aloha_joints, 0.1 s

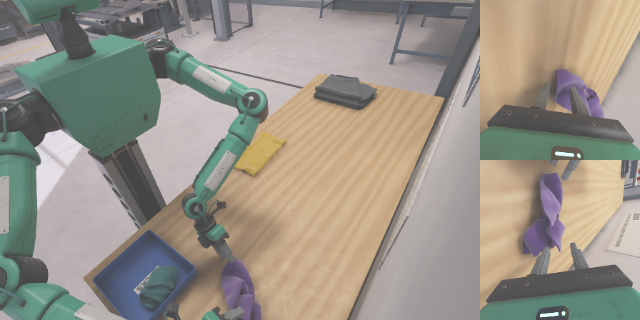R joints 61 33 -72 56 118 -62 8, 735 -186 911, 7 74 -67, 6 67 74, 42. L joints 75 8 -118 93 33 -66 19, 575 -48 843, 56 -6 -83, 83 0 56, 40. Torso joints 747. Base. Camera 942 -300 1646, -52 53 -67, 77 63 -10
[1.309, 0.143, -2.051, 1.623, 0.581, -1.152, 0.336, 0.36, 1.058, 0.576, -1.259, 0.976, 2.055, -1.075, 0.144, 0.38, 0.747, 0.000, 0.000, 0.000]

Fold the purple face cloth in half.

[1.296, 0.137, -2.060, 1.601, 0.548, -1.147, 0.352, 0.36, 1.048, 0.549, -1.256, 0.946, 2.055, -1.070, 0.130, 0.38, 0.748, 0.000, 0.000, 0.000]
